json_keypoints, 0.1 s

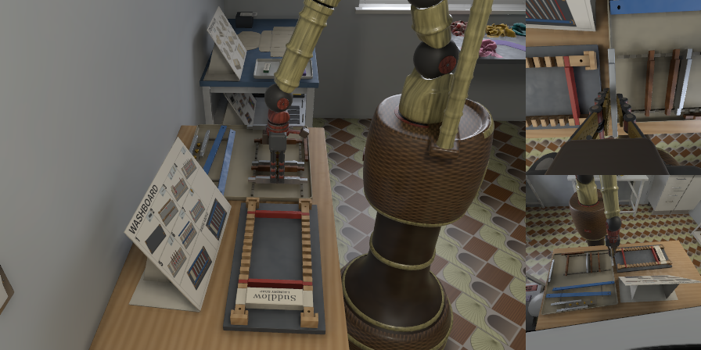R 455 255 108, 1 -1 -100, 25 -97 1, 12. Base. Camera 155 1376 950, 24 -77 -59, -96 -29 -1
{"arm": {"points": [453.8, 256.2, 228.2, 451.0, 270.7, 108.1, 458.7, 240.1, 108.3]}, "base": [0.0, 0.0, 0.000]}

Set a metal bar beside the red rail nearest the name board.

{"arm": {"points": [437.0, 325.7, 232.4, 435.1, 334.8, 112.3, 440.0, 315.4, 112.4]}}
